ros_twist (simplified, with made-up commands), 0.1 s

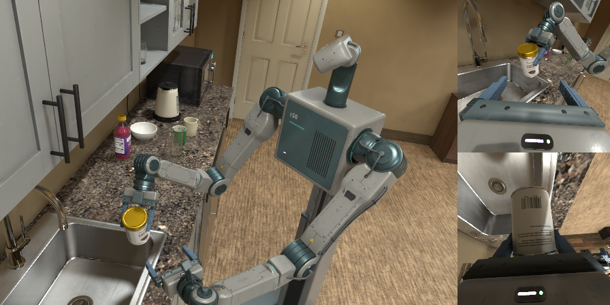R 689 -216 178, 42 42 -80, -71 71 0, 76. L 680 -22 196, -9 -98 -15, -99 8 6, 110. Camera 1091 632 1028, -58 -64 -50, -78 62 11

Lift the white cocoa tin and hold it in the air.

right_twist: {linear: {x: -0.013, y: 0.080, z: 0.064}, angular: {x: 0.42, y: -0.46, z: -0.16}}
right_gripper: {position: 0.066}
left_twist: {linear: {x: 0.025, y: -0.138, z: -0.058}, angular: {x: 0.02, y: -0.12, z: -0.18}}
left_gripper: {position: 0.110}
